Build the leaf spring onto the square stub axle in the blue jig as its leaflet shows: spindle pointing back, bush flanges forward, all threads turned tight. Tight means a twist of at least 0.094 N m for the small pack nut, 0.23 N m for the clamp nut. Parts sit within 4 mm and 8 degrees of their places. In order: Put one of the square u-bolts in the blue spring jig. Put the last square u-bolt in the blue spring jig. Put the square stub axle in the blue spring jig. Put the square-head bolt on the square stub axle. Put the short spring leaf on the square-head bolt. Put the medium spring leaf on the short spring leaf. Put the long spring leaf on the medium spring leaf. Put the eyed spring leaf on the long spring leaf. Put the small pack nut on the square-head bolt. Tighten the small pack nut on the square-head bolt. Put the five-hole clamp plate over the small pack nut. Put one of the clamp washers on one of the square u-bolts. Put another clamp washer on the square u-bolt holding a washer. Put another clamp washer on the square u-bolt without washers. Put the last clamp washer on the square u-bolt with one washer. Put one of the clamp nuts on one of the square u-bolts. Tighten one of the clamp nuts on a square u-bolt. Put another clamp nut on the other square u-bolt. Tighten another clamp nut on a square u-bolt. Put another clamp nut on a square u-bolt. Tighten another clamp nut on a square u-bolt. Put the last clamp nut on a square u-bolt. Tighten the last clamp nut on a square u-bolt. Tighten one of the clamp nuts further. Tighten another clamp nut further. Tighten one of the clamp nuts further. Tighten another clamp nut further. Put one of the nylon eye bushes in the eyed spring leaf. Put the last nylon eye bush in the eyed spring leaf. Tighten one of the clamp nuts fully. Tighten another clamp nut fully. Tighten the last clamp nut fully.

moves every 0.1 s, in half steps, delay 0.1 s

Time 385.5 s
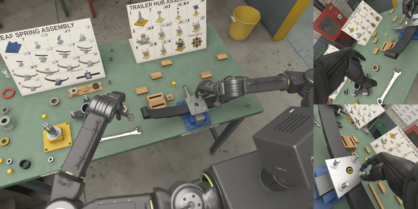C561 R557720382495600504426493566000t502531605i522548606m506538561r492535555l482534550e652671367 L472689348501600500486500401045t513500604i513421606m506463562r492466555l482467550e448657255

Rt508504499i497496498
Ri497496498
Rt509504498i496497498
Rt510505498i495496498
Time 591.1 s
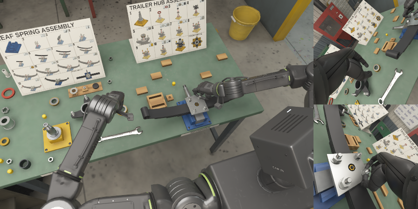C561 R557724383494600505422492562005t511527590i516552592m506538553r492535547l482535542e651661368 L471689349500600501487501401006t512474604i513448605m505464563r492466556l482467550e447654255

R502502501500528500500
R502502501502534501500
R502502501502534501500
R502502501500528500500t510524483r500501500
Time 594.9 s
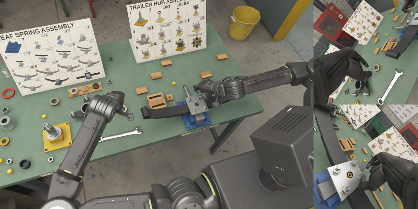C561 R555714378494600505430492571014t514521590i514558592m506536562r492534556l482533550e649657369 L471689349500600500487500401006t512474604i513448605m505464563r492466556l482467550e447654255

R469506425500494500500
R478518443
R486522464500496500500
R495518482
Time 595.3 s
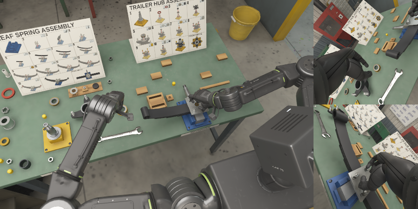C561 R549716367494600506428492569014t514521590i514558592m506536562r492534556l482533550e641659371 L471689349500600501487501401006t512474604i513448605m505464563r492466556l482467550e447654255

R500512492
hold
hold
hold
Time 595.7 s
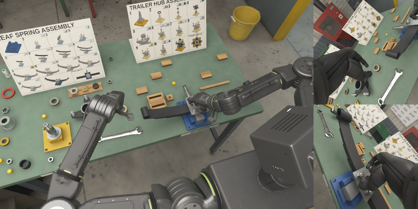C561 R549718365494600505427492568014t514521590i514558592m506536562r492534556l482533550e639661371 L471689349500600501487501401006t512474604i513448605m505464563r492466556l482467550e447654255

R501514498
R501528496
R501534496500502500500e489518501
R503528497
R503518497
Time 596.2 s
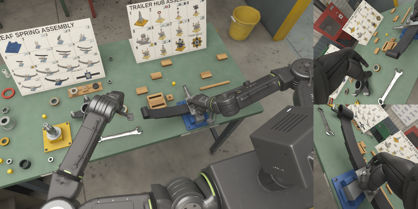C561 R549722365494600505427492568014t514521590i514558592m506536562r492534556l482533550e639663371 L471689349500600501487501401006t512474604i513448605m505464563r492466556l482467550e447654255

hold
hold
Rm499500502
Rt501505500i501495500
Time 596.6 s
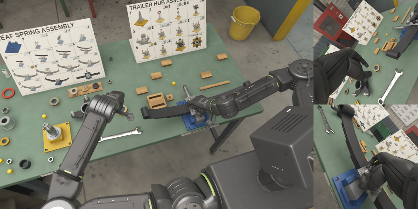C561 R549724365494600505428492569014t514521590i514558592m506537561r492534556l482533550e638664372 L471689349500600501487501401006t512474604i513448605m505464563r492466556l482467550e447654255

Rm500500501
Ri501495500
Rt500501500i500495500
Rt500499499i500498499
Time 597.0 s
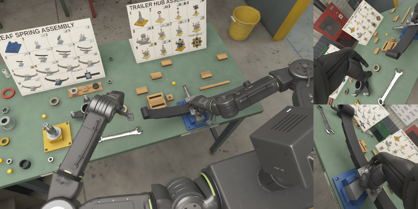C561 R549724365494600505428492569008t515524591i515554592m505536561r492534556l482533550e638664371 L471689349500600501487501401006t512474604i513448605m505464563r492466556l482467550e447654255

Rt501508496i502490495m500500499r500500498l500500498
Rt502518490i504483488m500500498
Rt503524485i505478483m500500497r500500497
Rt503522487i505479484l501500498
Rt503524486i505477483m500500497r500500498
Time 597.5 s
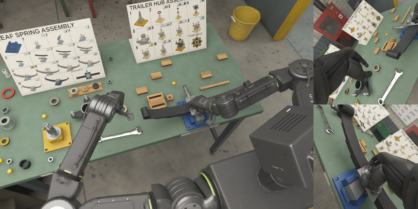C561 R549724365494600505428492569005t515526589i515552591m505536559r492534554l482533549e638664372 L471689349500600501487500401006t512474604i513448605m505464563r492466556l482467550e447654255

Rr500500498l501500498
Ri506476482m500500497r500500498l500500498
Rt504523485r500500498
hold
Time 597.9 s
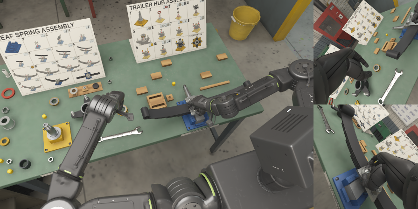C561 R549724365494600505428492569004t514527590i515552592m505536556r492534551l483533546e638664372 L471689349500600501487501401006t512474604i513448605m505464563r492466556l482467550e447654255

Rm500501498r500500498l500500498
hold
hold
Rm500501499r500501498l500501499
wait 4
Rr499501499l500501499
hold
hold
hold
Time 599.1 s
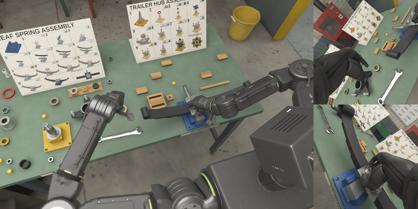C561 R549724365494600505428492569005t514527590i515552592m505538553r491535547l481535542e638664372 L471689349500600501487501401006t512474604i513448605m505464563r492466556l482467550e447654255

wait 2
R501500498500510500500
R501502498500520500500
R501502498500528500500e471496506
R501502498502530501500e458482506
R501502498502532501500e454472506
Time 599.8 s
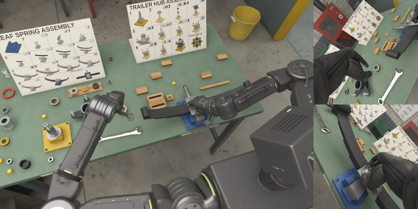C561 R549724365495600505435492575005t514527590i515552592m505538553r491535547l481535542e636665372 L471689349500600501487501401006t512474604i513448605m505464563r492466556l482467550e447654255

R501502498500532500500e455472505
R501502498500532500500e455472505
R501502498500532500500e448458500
R501502498500532500500e438442497 Le500500500
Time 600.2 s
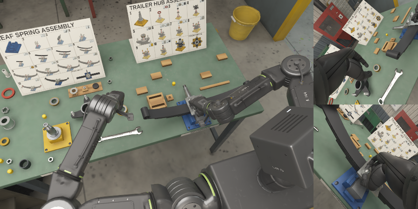C561 R549724365496600507450492586005t514527590i515552592m505538553r491535547l481535542e628659373 L471689349500600500487500401006t512474604i513448605m505464563r492466556l482467550e447654255

R503502499501532498500e432432491
R503500499501532498500e431432487
R503500499501530498500e436440484
R503500499502530501500e437446480
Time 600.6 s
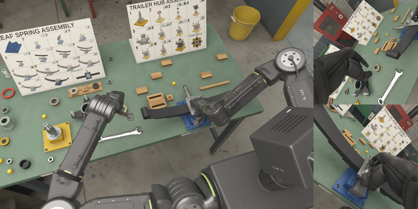C561 R549724365497600507467492594005t514527590i515552592m505538553r491535547l481535542e618649372 L471689349500600501487501401006t512474604i513448605m505464563r492466556l482467550e447654255

R503500499502532501500e443454482
R503500499500532500500e444460478
R503500499500532500500e446464477
R503500499500532500500e449470476
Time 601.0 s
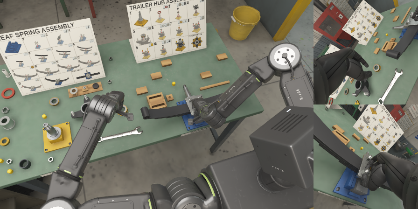C561 R549724365499600508485492599005t514527590i515552592m505538553r491535547l481535542e608640369 L471689349500600501487501401006t512474604i513448605m505464563r492466556l482467550e447654255

R503500499500532500500e453476477
R503500499500530500500e459480479
R503500499500528500500e460482479
R503500499503520499500
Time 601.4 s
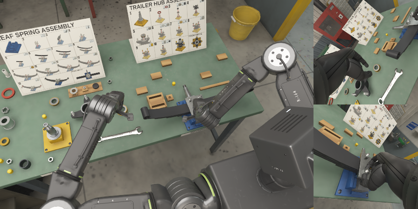C561 R549724365500600507504493600005t514527590i515552592m505538553r491535547l481535542e600635365 L471689349500600501487501401006t512474604i513448605m505464563r492466556l482467550e447654255

hold
hold
hold
R504500501499500502500t503518490i504480487e497494495
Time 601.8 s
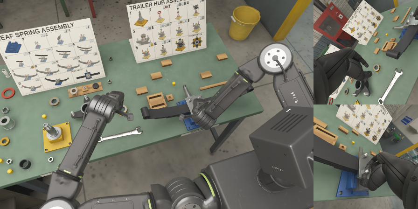C561 R549724365501600508513492599005t514527590i515552592m505538553r491535547l481535542e596633363 L471689349500600501487501401006t512474604i513448605m505464563r492466556l482467550e447653255

Rt501507497i501492497e496488492
Rt500499500i500501500
Ri499502500
R502500501500498500500t500498500i500503500e495494496
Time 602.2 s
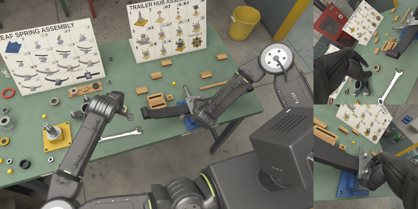C561 R549724365501600508513492599006t514527590i515552592m505538553r491535547l481535542e596632362 L471689349500600501487501401006t512474604i513448605m505464563r492466556l482467550e447654255

R502500501500496500500t500497500i500503500e492488491
Rt500494502i500504500m500500501r500500501l500500501
Rt500494501m500499504r501498503
Rm500500505r500499505l500499503
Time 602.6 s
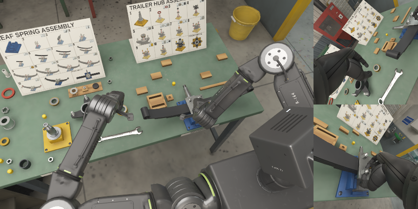C561 R549724365501600508512492599010t514524590i515556592m505538553r491535547l481535543e595630361 L471689349500600501487501401006t512474604i513448605m505464563r492466556l482467550e447654255

Rm500500505l501498505
Rt500500499m500500505r500500502
Rt500501500r500501503l500500502
Rm500499503l500500501
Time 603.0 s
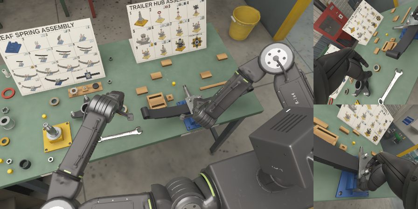C561 R549724365501600508511492599016t514520591i514558592m505538558r491534551l482533546e595630361 L471689349500600501487501401006t512474604i513448605m505464563r492466556l482467550e447654255

Rl500500501
Rm500500502r500500502
R503500499m500500502l501500501
Rm500500502l501500501
R503500499500498500500m499499502r500499501
R503500499500486500500l500500501
R503498499500472500500
